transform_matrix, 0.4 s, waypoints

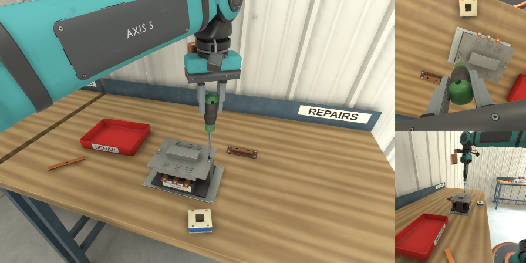R 561 -171 272, 0 1 -100, -53 85 1, 31. Base. Camera 146 -290 515, 76 28 -59, 34 -94 -2
matrix: -0.846 -0.533 0.000 0.561 -0.533 0.846 0.007 -0.171 -0.004 0.005 -1.000 0.272; gripper: 0.031
base: 0.000 0.000 0.000

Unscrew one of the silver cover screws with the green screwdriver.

matrix: -0.916 0.401 0.001 0.561 0.401 0.916 0.003 -0.169 0.000 0.003 -1.000 0.273; gripper: 0.023
